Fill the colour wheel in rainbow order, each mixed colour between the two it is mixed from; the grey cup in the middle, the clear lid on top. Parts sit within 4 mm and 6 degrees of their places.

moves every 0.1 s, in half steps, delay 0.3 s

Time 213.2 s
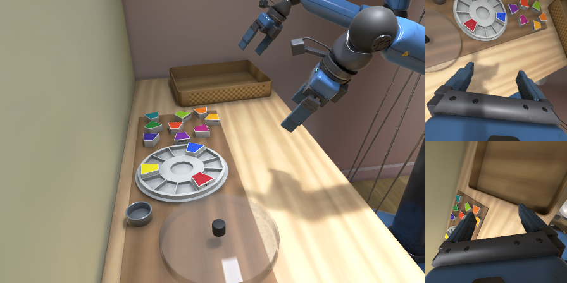C532 R529585534442581510565538566094e639557516 L541585405456584533539484591094e640557407

hold
B502501502
B506504506
B512509511
L497502497 B517514516
B523517522
B527520526
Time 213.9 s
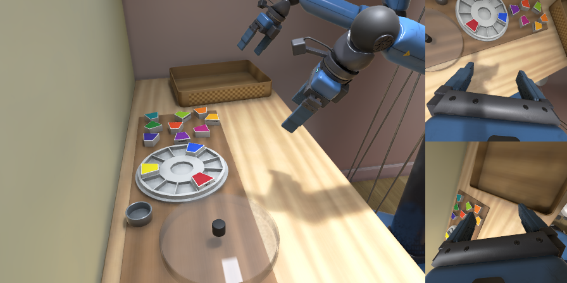C532 R526585531442581508563539567094e636557513 L540584401456584532537485592094e639557405

B531524530
B534526533
B535527535
B536528535
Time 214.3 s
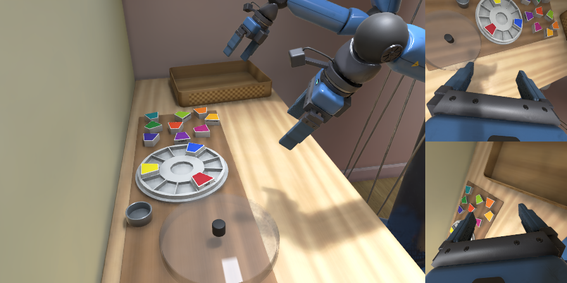C532 R510585509442581504558538572094e622557501 L534585382454584528530485594094e633557394

B536529535
B536528535
B534526534
B532524531
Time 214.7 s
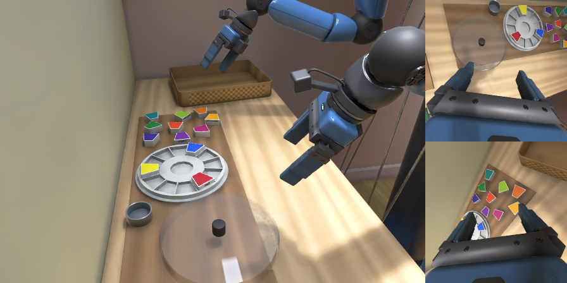C532 R492585478441581498550538578094e603557482 L530585354451584523519484597094e627557377

B528522528
B524518524
B519515519
B514511514
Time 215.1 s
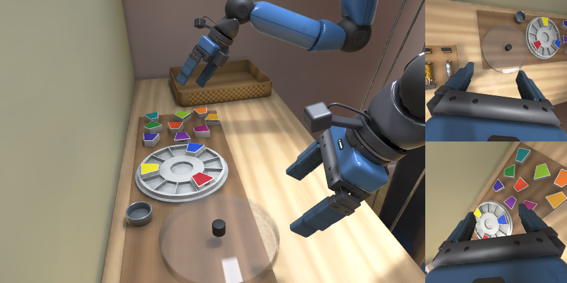C532 R478585449442581492542538582094e589557464 L528585329449584519510484598094e622557361

B508506508
hold
hold
hold
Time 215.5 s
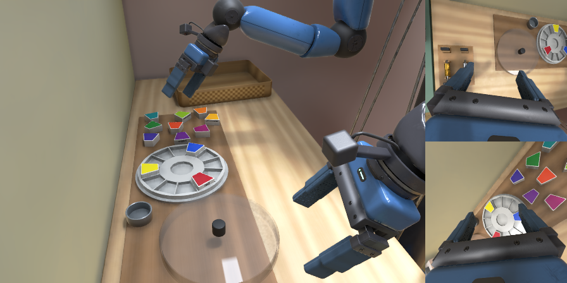C532 R473585435442581490539538584094e584557456 L528585317448584516505484599094e621557355

hold
hold
hold
hold
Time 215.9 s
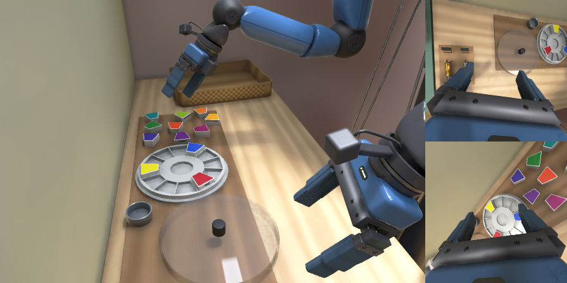C532 R473585436442581489538539584094e583557456 L529584318448584516505485599094e621557354

hold
hold
R501500503500500500468
R499500504498504499500
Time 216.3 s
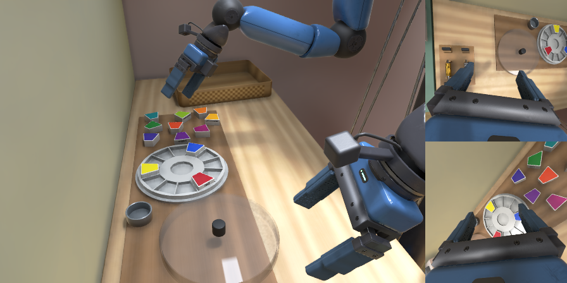C532 R473585435442581489538538584094e583557456 L528585317448584516505484599094e621557354

R498500506493512496500
R497498516485528489500
R493498527478544482500
R490500537473560479500
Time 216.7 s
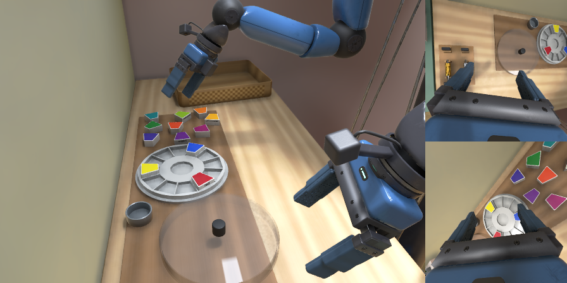C532 R473585436443582490542540581076e583557455 L528585318448584516505484599094e621557354

R490502543469570477500
R490504545468574477500
R490508543470574476500
R490522543474576477500
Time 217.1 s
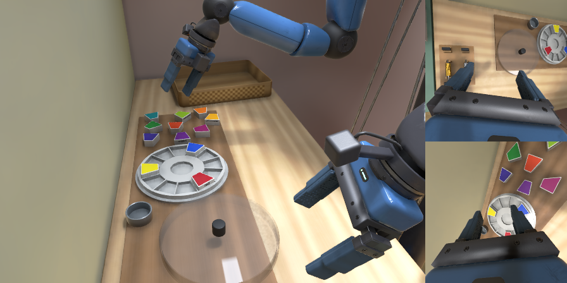C532 R471585444453588495577544546062e575557454 L528585318448584516505484599094e621557354

R490536543476578477500
R490550543477580480500
R490558543481580481500
R490564543483580480500
